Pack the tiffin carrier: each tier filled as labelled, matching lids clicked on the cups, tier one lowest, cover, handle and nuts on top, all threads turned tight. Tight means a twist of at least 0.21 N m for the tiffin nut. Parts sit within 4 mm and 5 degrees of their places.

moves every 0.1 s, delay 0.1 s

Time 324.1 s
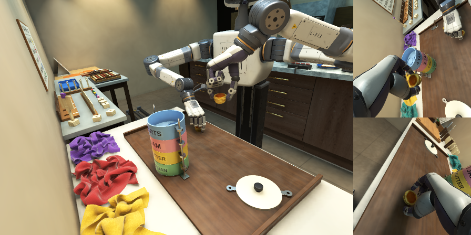C526 R517613448499600500539500408032t515514625i515579626m506544574r490541566l479539560e459548535 L525548375488597480585500448020t515478624i515430625m506456567r490458560l479460555e624529382

L439500510500506501500e440492507
L440500510500506501500
L441500510500506501500
L443507510500506501500
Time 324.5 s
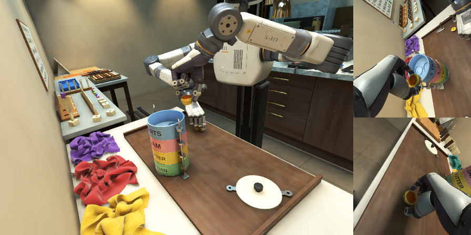C526 R517613448499600500539500408032t515514625i515579626m506544574r490541566l479539560e459548535 L501548379486597481580500440020t515478624i515430625m506456567r490458560l479460555e600527383

L448518509500506501500
L461527506
L479530503499502500500
L493522500
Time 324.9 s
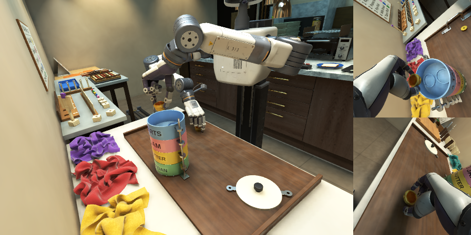C526 R517613448500600500539500408032t515514625i515579626m506544574r490541566l479539560e459548535 L481553382485597483575500434020t515478624i515430625m506456567r490458560l479460555e580528391

L499512500
hold
hold
hold
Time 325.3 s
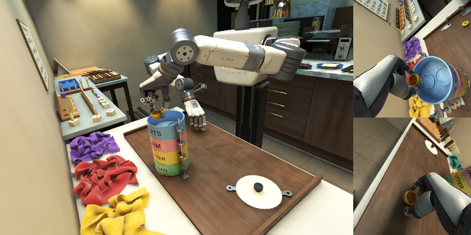C526 R517613447499600500539500408032t515514625i515579626m506544574r490541566l479539560e459548535 L479559382484597482575500434020t515478624i515430625m506456567r490458560l479460555e578531391

L501510501
L502521502e506510497
L502530501e507513496
L501529500e506512497
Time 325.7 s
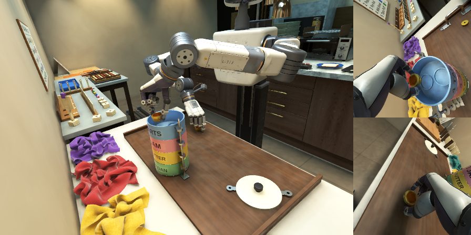C526 R517613448499600500539500408032t515514625i515579626m506544574r490541566l479539560e459548535 L479563383484597482575499434020t515478624i515430625m506456567r490458560l479460555e579533391

L500523500
L500516501
L500508500500500501500
hold
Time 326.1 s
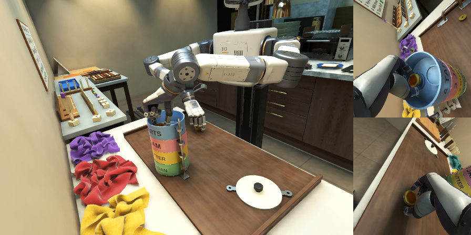C526 R517613448500600500539500408032t515514625i515579626m506544574r490541566l479539560e459548535 L479572383484597482575500434020t515478624i515430625m506456567r490458560l479460555e581537390

hold
hold
Rt500506500i500494500 Li500503500
Rt500502500i500498500 Lt500499500i500501500
Rt500506499i500495499m500500498r500500498l500500498 Lt500501500i500499500
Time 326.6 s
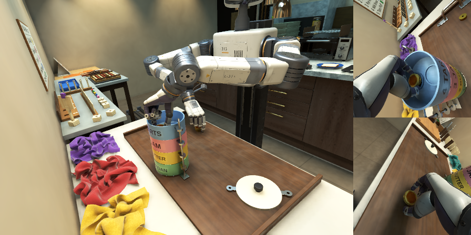C526 R517613448499600500539500408031t515515625i515578626m506544574r490541566l479539560e459548535 L479573383484597482575500434020t515478624i515430625m506456567r490458560l479460555e581538390

Rt500505500i500495500m500500501r500499500l499500500 Lt500504500i500497500
Rm500500501l500500501 Lt500504500i500496500
Rt500499500i500501500m500500501r500500501l500500501
Rt500504499i500497499m500500498r500501499l501500499 Lt500502500m500500502r500500502l500500502
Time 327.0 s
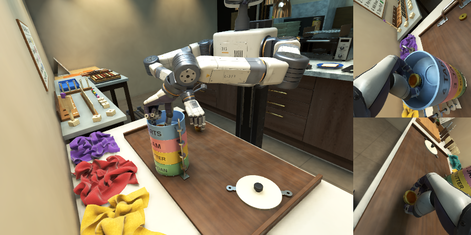C526 R517613448499600500539500408024t515520625i515574626m506543574r490540566l478539559e459548535 L479573383484597482575500434024t515481624i515427625m506456567r490458560l479460555e581538390

Rm500500497r500500497l501500497 Li500498500m500500504r500502503l500501502
R500498500t500506499i500495499m500500497r500500497 L500498500t500501500m500500505r500502503l500501503
R500488500m500500497r500500497l500500497 L500489500m500500504r500501503l500501503
R499474499i500495500m500500497r500500497 L502477500m500500503l500500502
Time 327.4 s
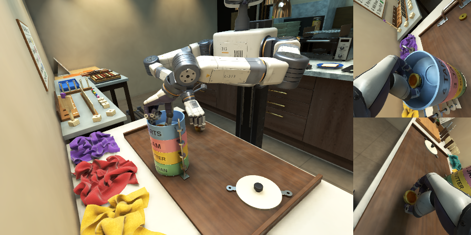C526 R517613448500600500539500408022t515521624i515573625m506544572r490540564l479539557e459548535 L479573383484597482575500434027t515482624i515424625m506456571r490460563l478461557e581538390

R499458498m500500497r500501498l500501498 L512469500r500500502l500500502
R499447497m500500497r500501498e497467500 L526468499r500500502
R498440496i501495499l500501499 L543479497
R497439493 L554491496
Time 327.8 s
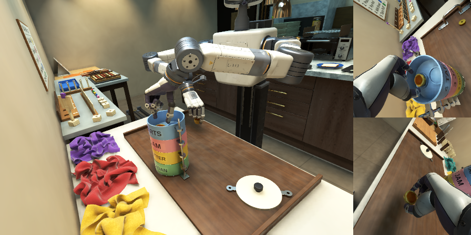C526 R516599447500600500539500408022t515521624i515572625m506544568r490541561l479540555e458540535 L483563383484597482575500434028t515483624i515424625m506456574r490460565l478461559e585533388

R496439490 L560500495
R495441488e500483496 L559501496e558503487
R492441484t500506499e504469491 L558504496e558502490
R489443479 L554508497
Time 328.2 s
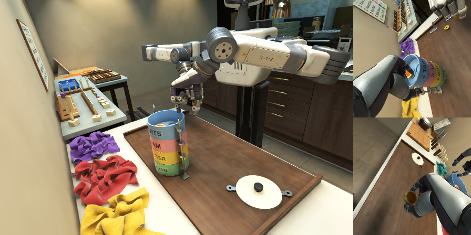C526 R515575444499600500539500408021t515521624i515571625m506544567r490541560l478540554e458529534 L505560382483597481575500434028t515483624i515424625m506456574r490460566l478461560e606535382

R486446471500499500500 L540514498
R484454465501498499500 L524518498
R479466458501497499500 L508515499
R474476452500497500500e513493463
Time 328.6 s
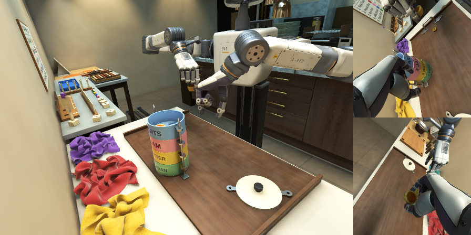C526 R511554434500600500540500408020t515522624i515571625m506544567r490541560l478540554e461519527 L522565381483597481575501434028t515483624i515424625m506456574r490460566l478461560e623537381

R473487447499497500500e516498457
R473494445499497500500e519501456
R473500444500497500500
R473503445500498501500
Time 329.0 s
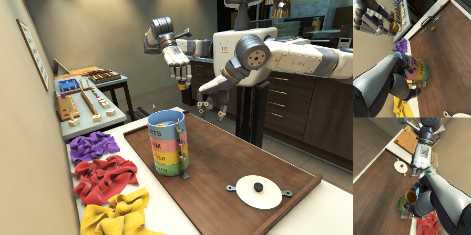C526 R501548414501600500544500410020t515523624i515571625m506544567r490541560l478540554e468517511 L522567381484597482575500434028t515483624i515424625m506456574r490460566l478461560e624538382

R475514449499498501500 L500500500
R478524456
R485531473
R492529487500500501500
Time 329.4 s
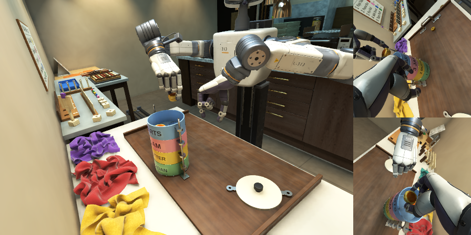C526 R492552394501600501548500412020t515523624i515571625m506544567r490541560l478540554e479521493 L522567381484597482575500434028t515483624i515424625m506456574r490460566l478461560e624538381

R497519497
hold
hold
hold
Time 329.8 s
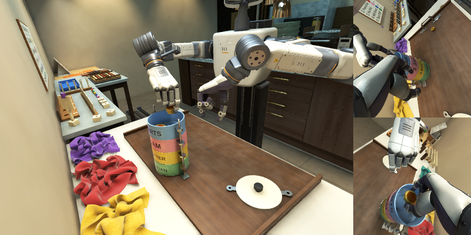C526 R490560390500600501548501412020t515523624i515571625m506544567r490541560l478540554e482526490 L522567381484597482575500434028t515483624i515424625m506456574r490460566l478461560e624538382

hold
hold
hold
R499501500
hold
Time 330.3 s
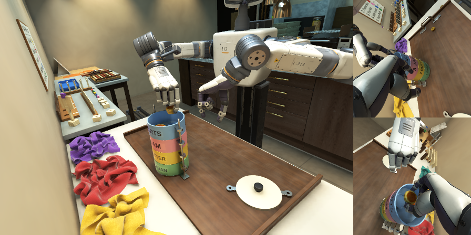C526 R490560390500600501548501412020t515523624i515571625m506544567r490541560l478540554e482526490 L522567381484597482575500434028t515483624i515424625m506456574r490460566l478461560e624538381

hold
Rt501503500i500495500
hold
hold
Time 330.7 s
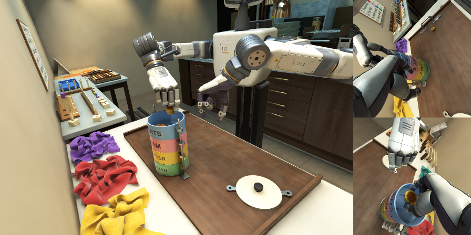C526 R490560390500600501547501412020t515523624i515571625m506544567r490541560l478540554e482526490 L522567381484597482575500434028t515483624i515424625m506456574r490460566l478461560e624538381

R501510500499500500500t500506499e496503504
R501521501e494509505
R500529501e494513506
R500528501
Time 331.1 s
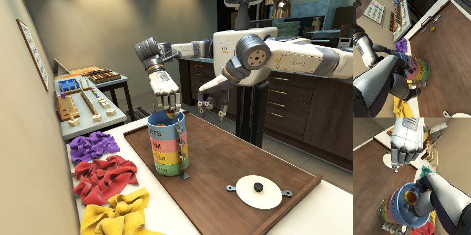C526 R490565390500600500548500412019t515523624i515571626m506544567r490541560l478540554e480527491 L522567381484597482575500434028t515483624i515424625m506456574r490460566l478461560e624537381

R500522500i500494499
R501516500
R500507500
hold
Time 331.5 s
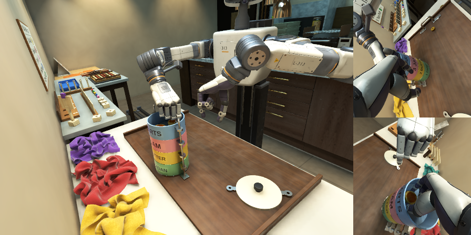C526 R490573390500600500548500412019t515523624i515570626m506544567r490541560l478540554e479532491 L522567381484597482575500434028t515483624i515424625m506456574r490460566l478461560e624537382

hold
Rt500504499i501496499
Rt500501500i500499500
Rt500499500i500501500
Rt500497500i500503500
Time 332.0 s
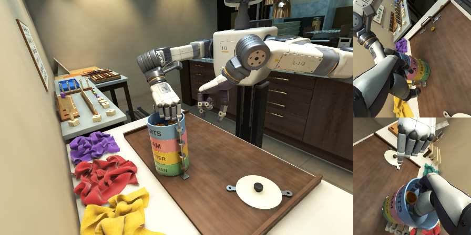C526 R490573391500600500548500412020t515522624i515570625m506544567r490541560l478540554e479532492 L522567381484597482575500434028t515483624i515424625m506456574r490460566l478461560e624537382

Rt500495500i500505500
Rt500494500i500506500m500500503r500500502l500500502
Rt500497500i500504500m500500505r500499503l501498503
Rm500500506r500498503l500499504
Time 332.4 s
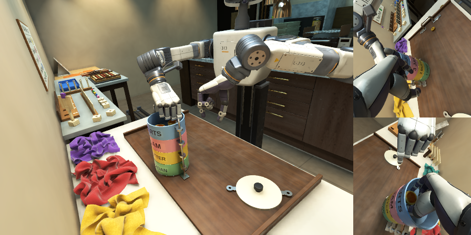C526 R490573391500600500547500412027t515518624i515575626m506543568r490541561l478540555e479532492 L522567381484597482575500434028t515483624i515424625m506456574r490460566l478461560e624537382

R500499500r500499503
R500488500l500500502
R499474500m500500501
R496457502m500500501r500501501
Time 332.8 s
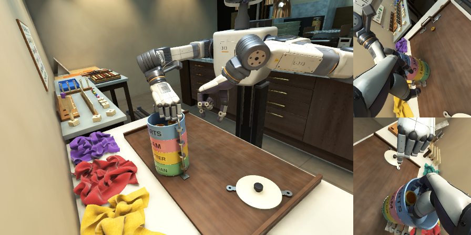C526 R490572391500600500548500412028t515517624i515577626m506543573r490539564l478539559e479532492 L522567381484597482575500434028t515483624i515424625m506456574r490460566l478461560e624537382

R491449506r500501501
R478453515
R464465524e491482515
R452482530e486490521
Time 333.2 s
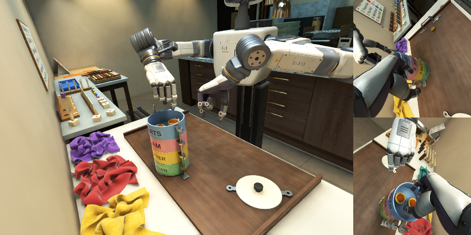C526 R487554393500600500548500412029t515517624i515577626m506543574r490540566l479539559e480523492 L522567381484597482575500434028t515483624i515424625m506456574r490460566l478461560e624537382

R448493533e483498522
R448502534e483503523
R450510532e485507520
R461526525e487516518
